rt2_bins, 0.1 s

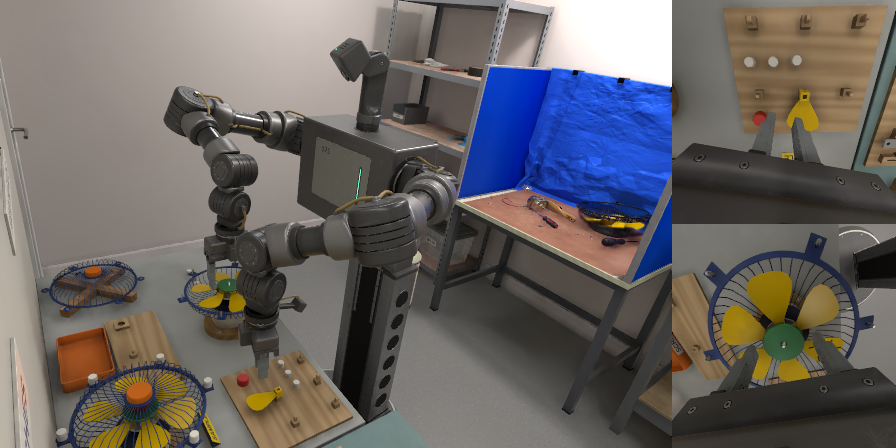R 446 -26 142, 0 0 -100, -99 13 0, 76. L 509 225 82, -4 2 -100, 36 93 0, 24. Base. Camera 927 823 768, -63 -65 -42, -75 66 11

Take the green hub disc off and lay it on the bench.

0 128 128 127 128 128 128 79 126 134 126 128 129 140 200 128 128 128
